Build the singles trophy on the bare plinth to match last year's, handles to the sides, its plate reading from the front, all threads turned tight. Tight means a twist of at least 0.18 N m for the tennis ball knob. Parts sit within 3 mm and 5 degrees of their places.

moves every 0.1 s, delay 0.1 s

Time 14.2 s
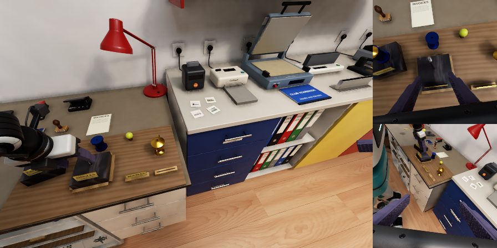C544 R570559278435564542543485589128e627574205 L410609325490593536597500526070e364540250

L490497547498499500500
L490504547498499500500
L491517542
L491525536499499500500
L493527524
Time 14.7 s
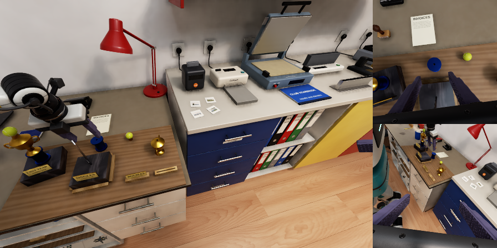C544 R570559278436564542543485589128e627574204 L405612350491594532596500527070e371538267

L497522514
L498513505501500500500
L499505501
hold
hold
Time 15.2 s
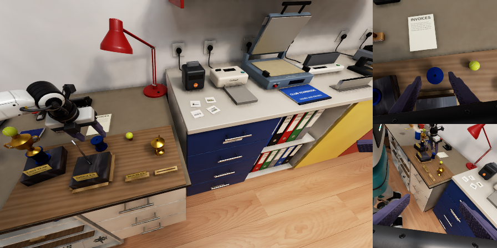C544 R570559278435564542543485589128e627574204 L403620355491595531596500528070e373540270

hold
hold
L500500499
hold
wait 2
L499510503
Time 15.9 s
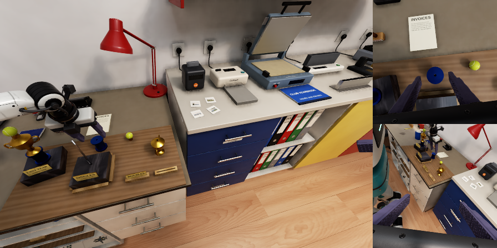C544 R570559278435564542543485589128e627574204 L403620355491594531596500528070e373540270

L499520506
L499521507
L499516506
L499509503
hold
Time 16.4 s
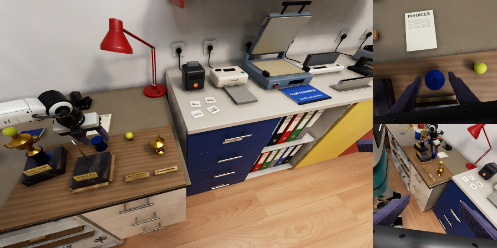C544 R570559278435564542543485589128e627574204 L403628358491595531596500528070e375543273

hold
L500499500500500500460
L500500500500500500460
L500500500500500500460
L500500500500500500460
L500500500500500500460
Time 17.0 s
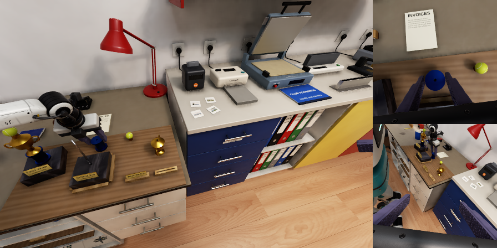C544 R570559278435564542543485589128e627574204 L403628358491595531596500528048e375543273

L501500500500500500490
L501500500500500500490
L500500500500500500490
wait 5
L500489500
L500477500
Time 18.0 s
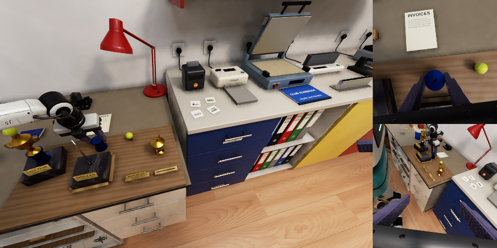C544 R570559278435564542543485589128e627574204 L403628357490595531596501528048e374543273

L501464498
Re500500500 L501457496e495485493
L502452492e495484491
L502451487499499500500e494487489
L504452483e494488488
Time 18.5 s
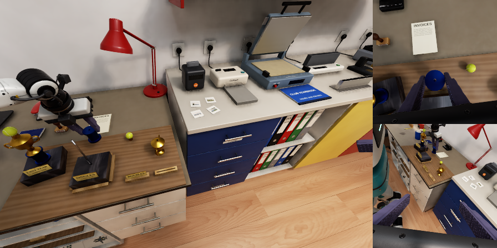C544 R570559278435564542543485589128e627574204 L403606355491594532596500528048e372536268

L504453479500499500500
L505456474
L506459470499499500500
L507464466
L507472464
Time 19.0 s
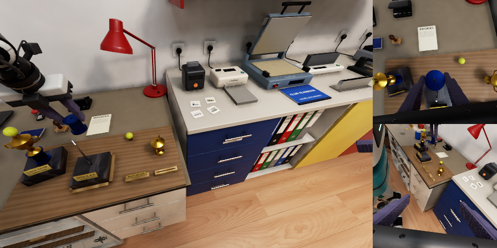C544 R570559278435564542543485589128e627574204 L406582341490594532596500529048e368532260

L506488471
L504502480
L502509490
L501510497
L500507500
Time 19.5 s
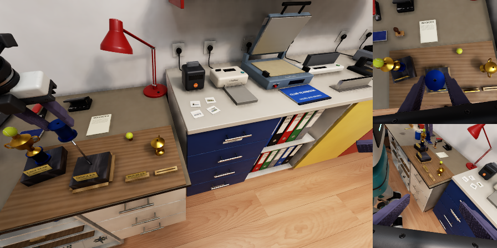C544 R570559278435564542543485589128e627574204 L408579330490595531596500530048e366533255

hold
L500500500
hold
L500500500
L500504500
L500508500
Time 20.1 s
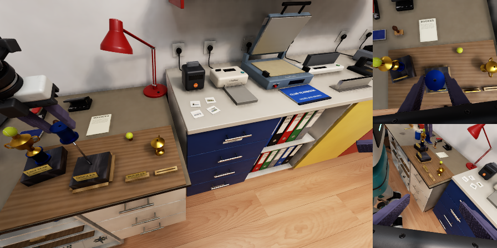C544 R570559278435564542543485589128e627574204 L408581330490595531596500530048e366534255

L500508500
L500507500
hold
hold
hold
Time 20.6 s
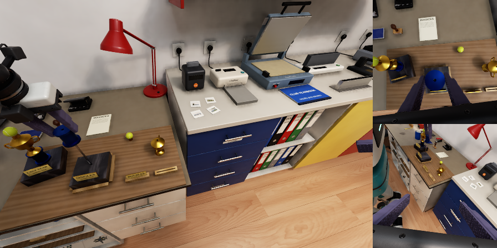C544 R570559278435564542543485589128e627574204 L408584330490595531596500530048e366534254

L500512500
L500525500
L500533500
L500536500
L500537500
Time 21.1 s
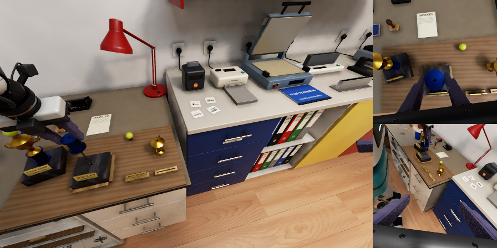C544 R570559278435564542543485589128e627574204 L408597330490595531595501530048e365537253

L500537500
L500536500
L500534500
L500526500
Re500501500 L500517499e500499501
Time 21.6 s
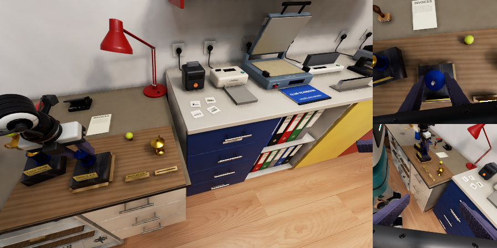C544 R570559278435564542543485589128e627574204 L408616330490595531595500530048e365540254

L500509499
L501504500500500500517
L500503500
hold
hold
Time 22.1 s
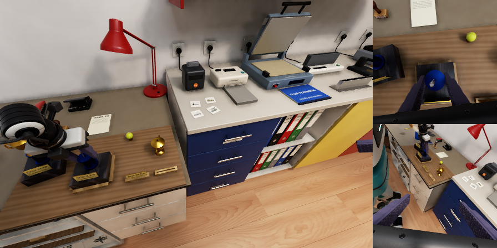C544 R570559278435564542543485589128e627574204 L408619330490595531595500530048e365540254

hold
hold
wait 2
L502488496
L504478491500500500513
L508478483501504500500
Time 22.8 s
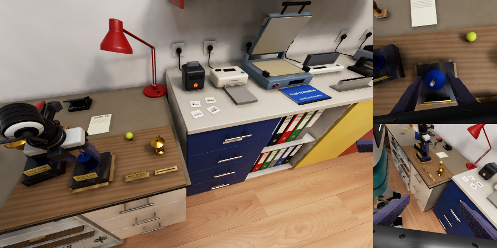C544 R570559278435564542543485589128e627574204 L409615329490595531596500530065e365539252

L515485477501509500500
L526489480501514500500
L536491489501517500500
L539494500501519500500
L538498508501519500500
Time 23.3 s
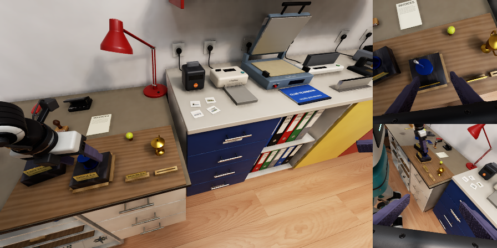C544 R570559278435564542543485589128e627574204 L422608320498594535600500507078e365539252

L535500513502518500500
L533500516502518499500e510495524
L531501517502519499500e511493523
L530502519502519499500e509497521
L530503519502519499500
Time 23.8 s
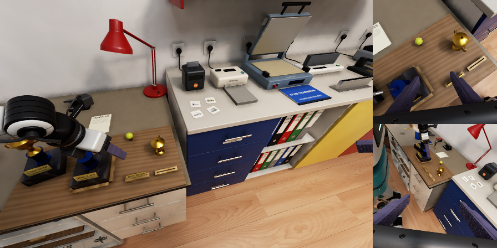C544 R570559278436564542543485589128e627574204 L440608328510593536596500471078e370537266

L529503520502518499500
L529504522502518499500
L530506522502519498500
L532508524502519498500
L532509526502517499500
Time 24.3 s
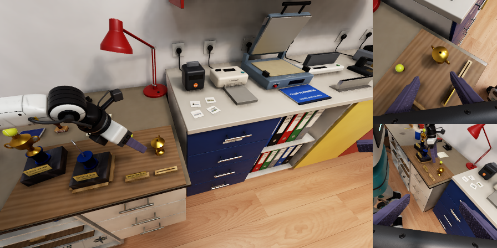C544 R570559278436564542543485589128e627574204 L457611340525591533580500440078e379538279

L527511522501514499500
L519512516501510499500e514504516
L509508509501505499500e508501508
hold
hold
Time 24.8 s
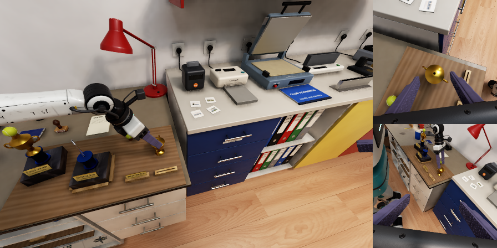C544 R570559278435564542543485589128e627574204 L468616349532590528566500425078e386540287

hold
L503508502
L506516504
L507518505
L506517505
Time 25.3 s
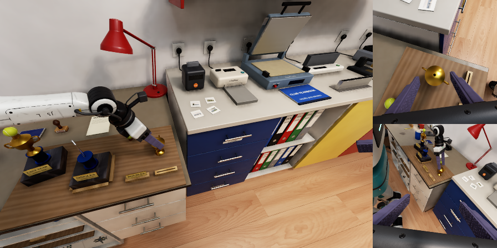C544 R570559278435564542543485589128e627574204 L469620350532590528567500425078e388542289

L505515505
L504512504
L503506502
hold
hold
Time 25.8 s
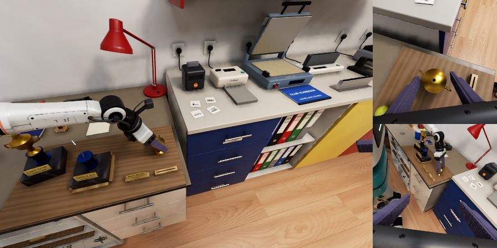C544 R570559278435564542543485589128e627574204 L472626352532590528567500425078e391545291

L500500500500500500460
L500500500500500500460
L500500500500500500460
L500500500500500500460
L500500500500500500490
L500500500500500500490
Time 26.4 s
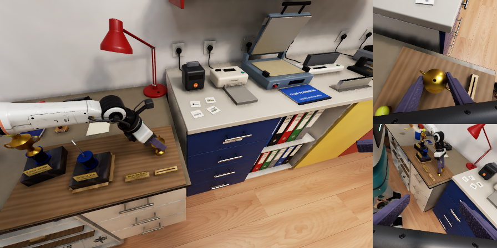C544 R570559278435564542543485589128e627574204 L472626352532590528567500425057e391545291

L500500500500500500490
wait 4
L498489500500498500500
L495477499500495500500
L484466496501486500500
L472462492500477500500
L463461489500470500500e479481479
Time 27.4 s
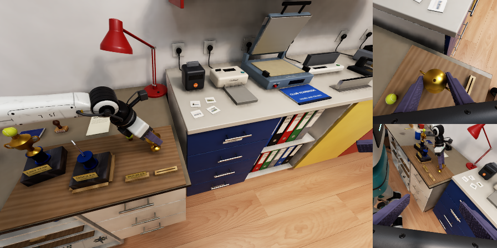C544 R570559278435564542543485589128e627574204 L464613350526590535581500441057e385539286

L459463488500466500500e481481479
L457465487499462500500
L455465487499460500500
L454466486499459501500
L453467484499458501500
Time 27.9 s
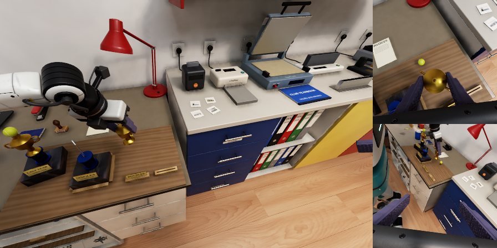C544 R570559278435564542543485589128e627574204 L441594343497590543600499508057e377531277

L453468483499459501500e496487492
L453468482500460500500e497486491
L452470481500463500500
L453473481499467501500
L461483484499475501500
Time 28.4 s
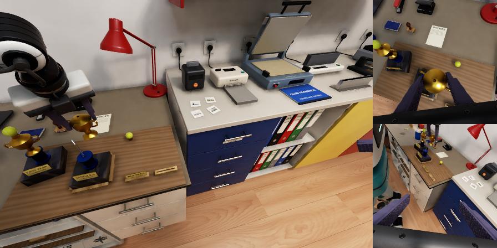C544 R570559278435564542543485589128e627574205 L415577333470590531571499571057e374526270

L471494488499483501500
L484503493499491501500
L494508498500497500500
L499506500
L500502500500500500500
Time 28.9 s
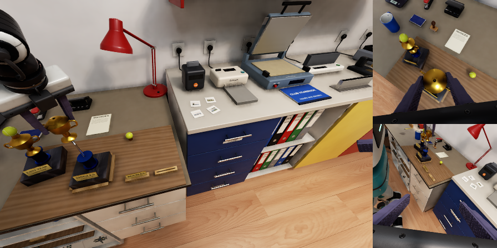C544 R570559278435564542543485589128e627574204 L407577330465590525558500581057e372527267

hold
hold
L500504500
L500507499
L500508499
L500507500
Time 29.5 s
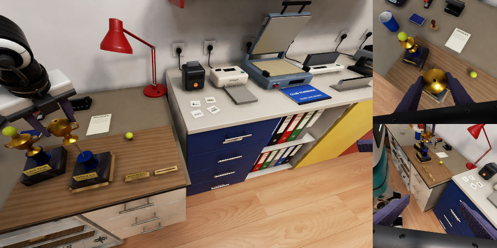C544 R570559278435564542543485589128e627574204 L407580330465590525558500581057e372528267

L500504500
hold
hold
L500513500
L500528500
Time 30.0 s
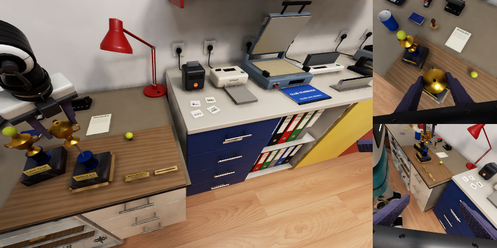C544 R570559278435564542543485589128e627574205 L407583330465590525558500581057e371529267

L500536500
L500537500e499507500
L500530500
L501520500
L501512499
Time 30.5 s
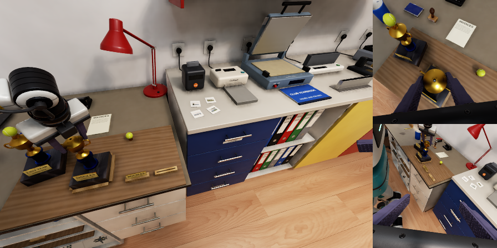C544 R570559278435564542543485589128e627574204 L407601330465590525558500581057e371534267

L500507499500500500516
hold
L500501500
hold
hold
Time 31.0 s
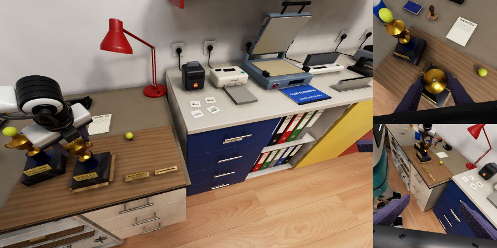C544 R570559278435564542543485589128e627574204 L407602330465590525558500581073e371534268

hold
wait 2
L504489497
L509477494500500500479
L515469495499497498500
L519469500497493496500
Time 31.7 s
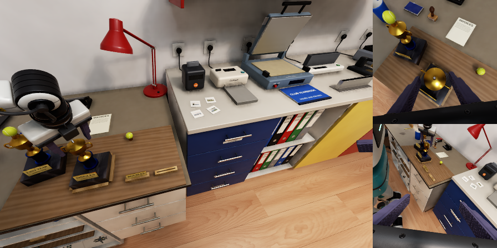C544 R570559278435564542543485589128e627574204 L410596328465590525558500582073e372532269

L523480514496490495500
L526495529496488493500
L524510537496487492500e527497533
L520521539496486491500e527502530
L517527539497485490500e525508526
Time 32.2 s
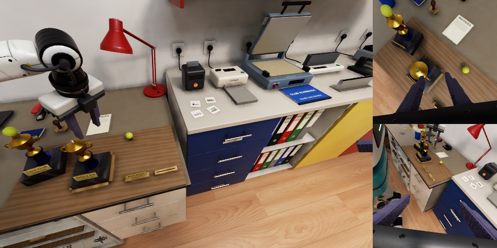C544 R570559278436564542543485589128e627574204 L422592340473596511539501592052e386529286

L515531538498485489500
L513534537499485489500
L512537536499485490500
L510540535500486490500
L509542531501487491500
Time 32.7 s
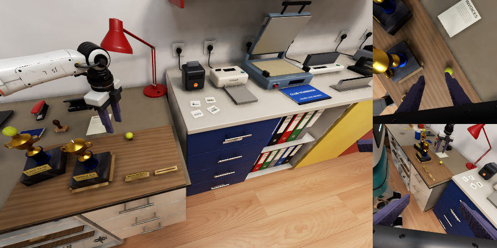C544 R570559278436564542543485589128e627574205 L431610361491600499511502599052e400538297

L505538522501490493500
L503529513502494496500
L500516506502497498500
L499506502
hold
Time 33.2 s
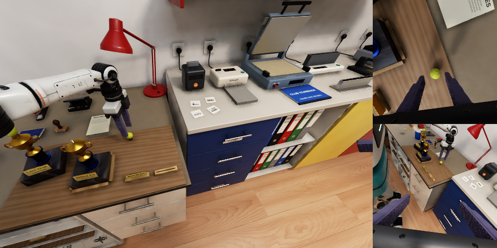C544 R570559278435564542543485589128e627574204 L433624369500600500497501600052e405545300

hold
L499512500
L499523500
L499525499
L500520500
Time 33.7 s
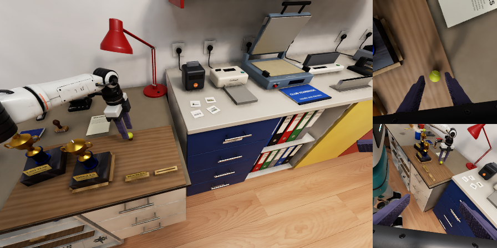C544 R570559278435564542543485589128e627574204 L433631369500600500498500600052e406549300

L500511500
L500504500
hold
L500500500500500500460
L500499500500500500460
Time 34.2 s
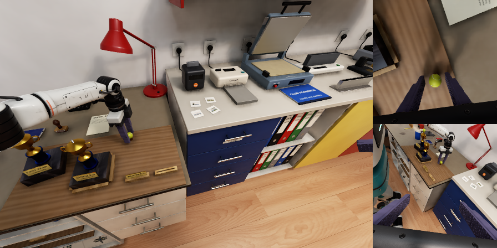C544 R570559278435564542543485589128e627574205 L433635369500600500498500600052e407551300

L500499500500500500460
hold
L500500500500500500462
hold
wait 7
L500490500
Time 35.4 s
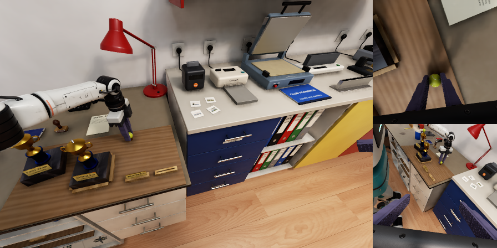C544 R570559278435564542543485589128e627574205 L433635369500600500498500600030e407551300

L499479499500498500500
L496469493500495500500
L492463486500492500500
L487460480499489500500
L485460475499487500500
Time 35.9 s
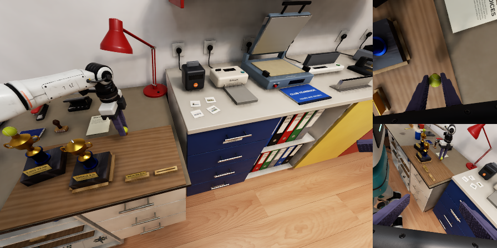C544 R570559278435564542543485589128e627574205 L429618364500600501486499599030e397542296

L484462472499486500500
L483463471499485500500
L482464470499484500500e475482476
L481465469499484500500
L481466468498485499500
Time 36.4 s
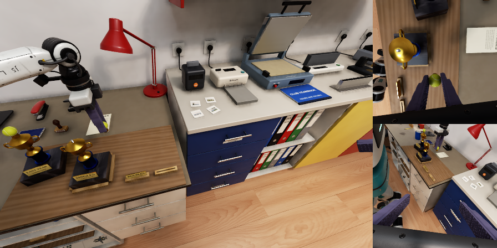C544 R570559278435564542543485589128e627574205 L420598348499600501459498591030e382533282

L481468468498485499500
L480471467499487500500
L480475467499489500500
L484486474499492500500
L490497483499495500500
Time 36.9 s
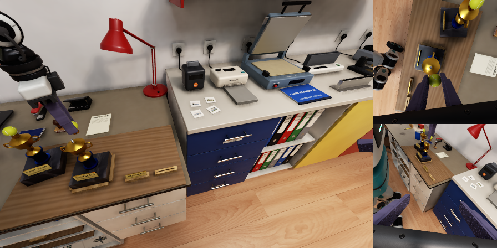C544 R570559278435564542543485589128e627574205 L410584331500600501440499580030e372531268

L495506492
L498509498499499500500
L500506500
hold
L500500500
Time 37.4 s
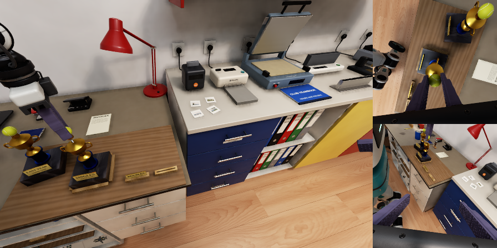C544 R570559278435564542543485589128e627574205 L408586329500600500438500578030e371532266

hold
hold
L500503499
L499506498
L499506499
L500505500
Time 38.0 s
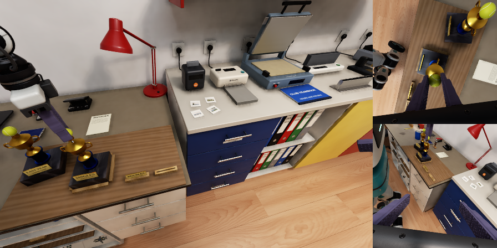C544 R570559278435564542543485589128e627574205 L408588329500600500438500578030e370533265

L500505500
L500505500
hold
hold
hold
L500501500500523500500
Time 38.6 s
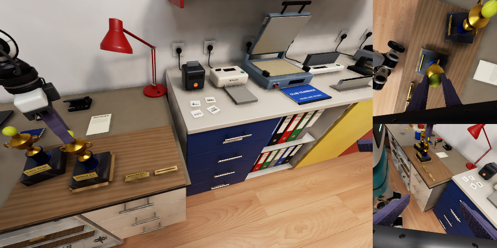C544 R570559278435564542543485589128e627574205 L408590329500600500438500578030e370533265

L500501500500546500500
L500501500500554500500
L500501499500554500500e500499500
L500501499500554500500
L500501499500555500500
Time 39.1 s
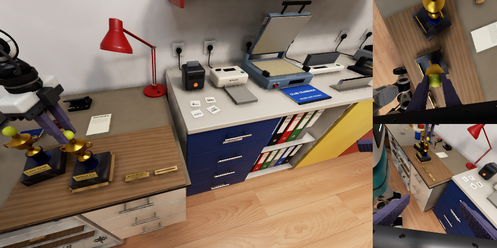C544 R570559278435564542543485589128e627574204 L408591329500600500518500598030e370534265

L500501498500555500500
L500501498500554500500
L500501498500554500500e500498499
L500501498499555500500
L499501497499555500500
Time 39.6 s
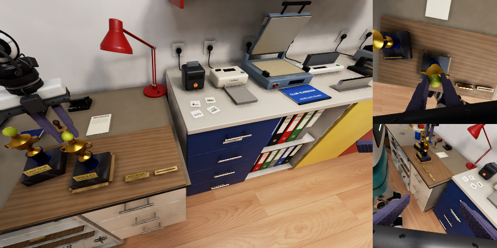C544 R570559278435564542543485589128e627574204 L408590329500600501594500535030e370534265

L499501497499554500500
L499501497499554500500
L498501497499554500500
L498501497499554501500e499499498
L498501497500554501500
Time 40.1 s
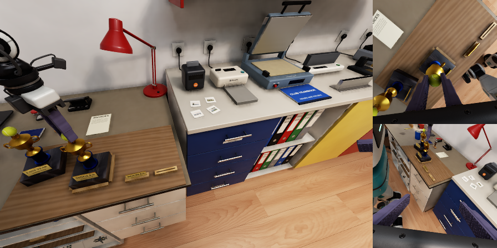C544 R570559278435564542543485589128e627574204 L409590329500600501578500438030e370534265

L497501498500554501500
L497501498499555501500
L497501498500555501500
L497501498500554501500e500497499
L497501499500554501500
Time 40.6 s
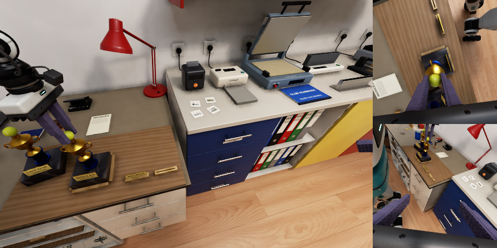C544 R570559278435564542543485589128e627574204 L409590329501600500486501401030e370535265

L497501499500554501500
L497501499500554501500
L497501500500554501500
L498501500500554501500
L498501500500554500500
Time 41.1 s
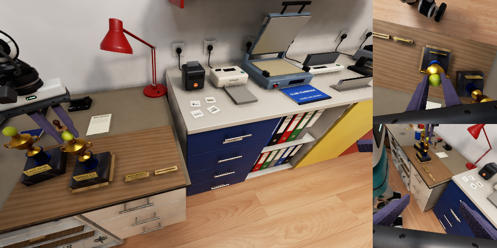C544 R570559278435564542543485589128e627574205 L408590329501600500408500461030e370535265

L498501500500554500500e500497499
L498501500500550501500
L499501500500532500500
hold
hold
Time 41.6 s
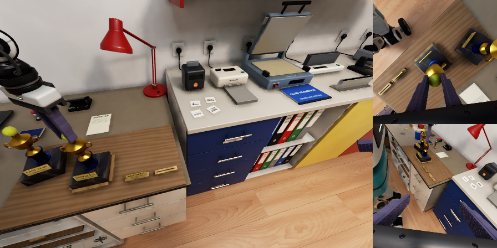C544 R570559278435564542543485589128e627574205 L408590328500600500408501539030e370534265

hold
L499501500500500500512
hold
hold
hold
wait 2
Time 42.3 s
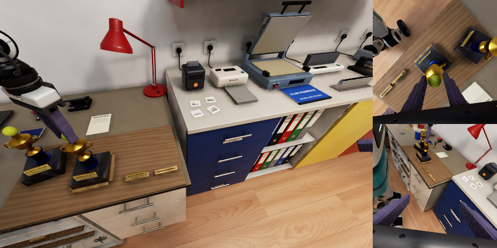C544 R570559278435564542543485589128e627574205 L408591328500600499408501539042e370535265

L501500500500488500500
L501500500500465500500
L500499501500450500500
L500499501500446501500
L500500500500445501500
